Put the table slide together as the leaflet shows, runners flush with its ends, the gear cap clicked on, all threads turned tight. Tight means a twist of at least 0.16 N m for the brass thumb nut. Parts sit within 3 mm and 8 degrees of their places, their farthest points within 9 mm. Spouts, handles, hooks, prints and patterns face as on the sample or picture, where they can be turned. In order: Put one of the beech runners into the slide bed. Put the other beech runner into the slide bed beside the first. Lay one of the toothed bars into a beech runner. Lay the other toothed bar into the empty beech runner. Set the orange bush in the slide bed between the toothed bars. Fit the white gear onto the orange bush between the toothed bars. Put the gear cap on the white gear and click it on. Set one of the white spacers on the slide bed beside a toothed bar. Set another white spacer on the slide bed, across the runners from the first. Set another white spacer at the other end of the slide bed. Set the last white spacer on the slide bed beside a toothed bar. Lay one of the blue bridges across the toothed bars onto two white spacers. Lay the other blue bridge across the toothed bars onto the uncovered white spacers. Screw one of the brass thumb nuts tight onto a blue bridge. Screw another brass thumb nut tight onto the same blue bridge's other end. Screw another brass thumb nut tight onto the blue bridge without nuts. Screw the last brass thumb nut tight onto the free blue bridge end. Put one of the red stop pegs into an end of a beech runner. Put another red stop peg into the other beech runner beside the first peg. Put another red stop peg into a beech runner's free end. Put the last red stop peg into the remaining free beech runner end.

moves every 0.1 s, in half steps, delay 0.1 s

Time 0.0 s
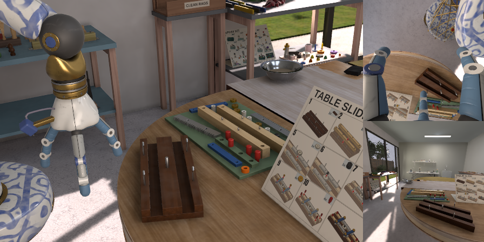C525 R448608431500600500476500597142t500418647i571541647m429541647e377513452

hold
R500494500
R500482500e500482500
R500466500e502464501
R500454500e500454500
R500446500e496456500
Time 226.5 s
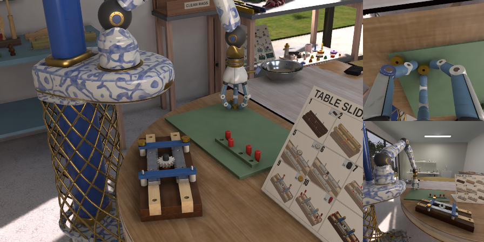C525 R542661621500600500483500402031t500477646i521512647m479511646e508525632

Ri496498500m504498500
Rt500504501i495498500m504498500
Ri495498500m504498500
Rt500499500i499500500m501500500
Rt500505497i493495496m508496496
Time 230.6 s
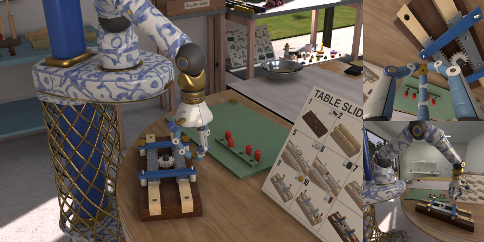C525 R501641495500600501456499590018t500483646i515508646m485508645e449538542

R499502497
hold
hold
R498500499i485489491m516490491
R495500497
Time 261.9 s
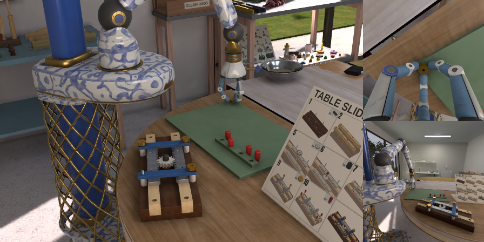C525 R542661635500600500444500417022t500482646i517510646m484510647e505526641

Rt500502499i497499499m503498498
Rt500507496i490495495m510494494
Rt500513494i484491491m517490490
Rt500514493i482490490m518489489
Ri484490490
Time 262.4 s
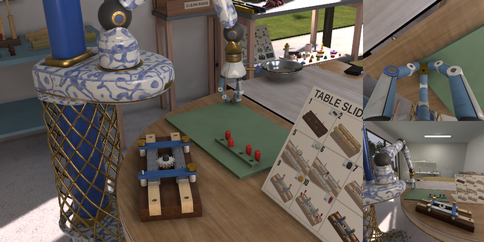C525 R542661635500600500444500417018t500483646i515509646m486509646e506526641

Rm516489490
hold
Ri485491491
hold
R500498500500498500500
R497488496500496500500
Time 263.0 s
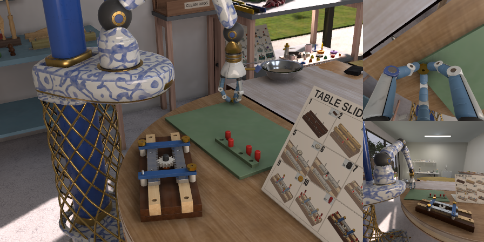C525 R542661635500600500444500417018t500483646i515509645m486509646e506526641

R495478488500490500500
R484468465500474500500
R471464441502454501500
R462466420502436501500
R454470408500424500500
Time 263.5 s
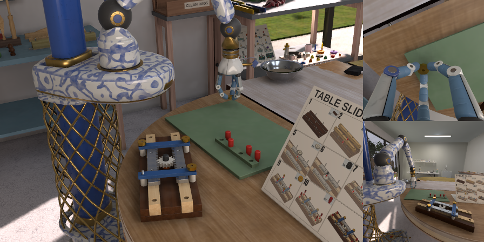C525 R537653624500600500472500404018t500483646i515509645m486509646e502518630

R453476402500420500500
R452478400500420500500
R452482400500418500500
R450484399500418500500t500514493i486490491m515489490
R452486400500418500500
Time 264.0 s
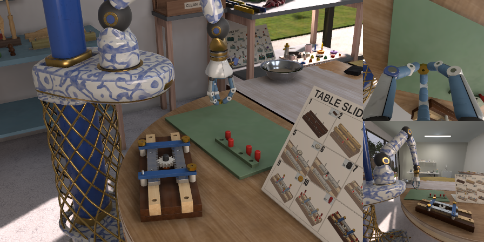C525 R525649600501600500537500407018t500483646i515509645m486509646e496511610

R452486400500418500500
R453486398500418500500
R451486397498418499500
R451486397497420501500
R450486399497420501500
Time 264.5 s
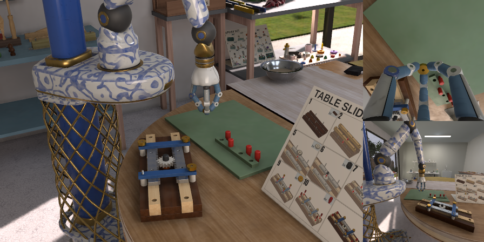C525 R511645571500600500593500462018t500483646i515508645m486508645e479508583

R453486398498418499500
R451486397498418499500
R451486397498420499500m514488491
R452486400498420499500
R453484398498418499500
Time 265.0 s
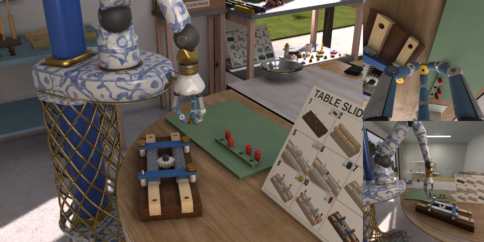C525 R499641548500600500596499527018t500482646i515508645m486508645e463509570

R451486397497418501500
R449486396497418501500
R451486397498418499500
R452488400498418499500
R453490398498418499500
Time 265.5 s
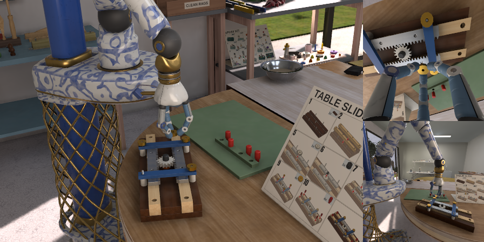C525 R485638521500600501553499585018t500482646i515508645m486508645e443516557

R451494397496418500500i486490492
R450498399496420500500
R455506408497426501500e453560465
R463514423497438501500
R477522448498458499500
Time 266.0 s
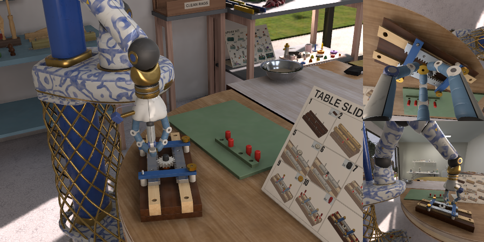C525 R472638495500600501481499598018t500482646i515508645m486508645e427533546

R490522475498478499500
R497514492
R501504498497498501500
hold
hold
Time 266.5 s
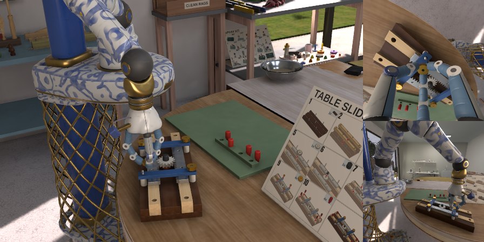C525 R470641491500600500471500596018t500482646i515508645m486508645e426536544

R497500501
R494500499
R491500496t500515492i487489492m514489491
R491502496
R491502496
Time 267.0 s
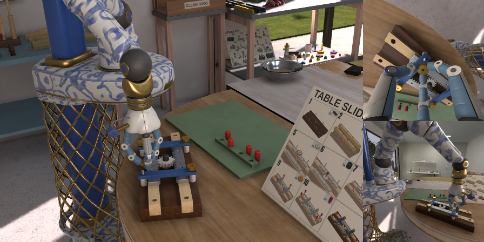C525 R469642491500600500472500596018t500482646i516508645m486508645e425536544

R489502495
R489502495
R491504496
R496506498499500502500
R500508500m513488492
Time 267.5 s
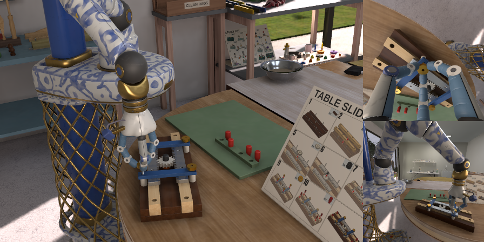C525 R467643490499600500471500596018t500482646i516507645m486508645e424537544

R502510501
R500510500
R500508500
R500508500
R500510500
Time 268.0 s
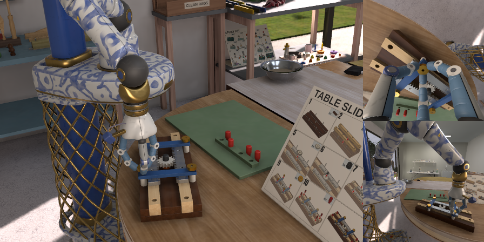C525 R467645490499600499471500596018t500482646i516507645m485507646e425539543

R500508500
hold
hold
hold
R498500499500520500500
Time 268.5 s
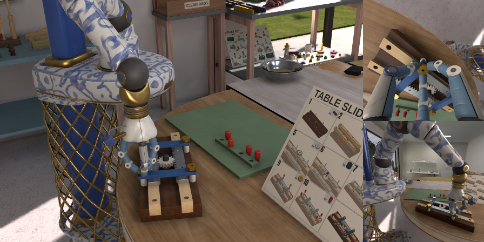C525 R467646490499600499471500596018t500482646i516507645m485508646e425539543

R498500499500564500500
R498500499502600501500
R498500499503614499500
R498500499500616500500
R500500500500616500500
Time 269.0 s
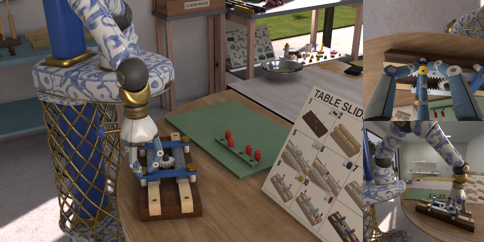C525 R467646490499600500540500592018t500483646i515508645m485508646e430536543

R500500500500618500500t500515492m515488490
R497500501500616500500
R497500501500614500500
R499500502500616500500
R499500502500616500500
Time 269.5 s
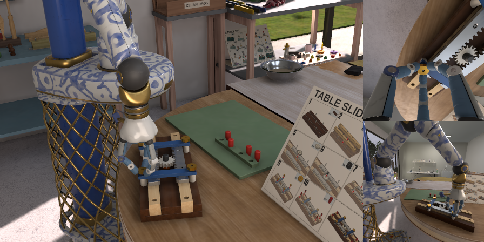C525 R467646489499600499599501512018t500483645i515508645m485508646e439531545

R497500501500616500500
R497500501500616500500
R499500502500616500500
R499500502502616501500
R499500502500614500500
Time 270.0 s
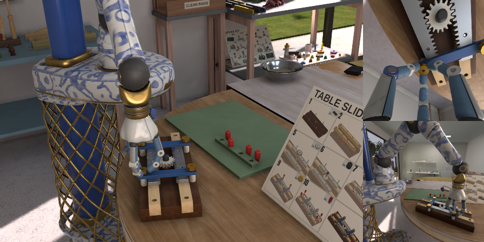C525 R467646489499600499560500420018t500483645i516508645m485508646e449529547

R499500502499616502500
R499500502499616502500
R499502502500616500500i485490492
R499502502500616500500
R497500501500616500500
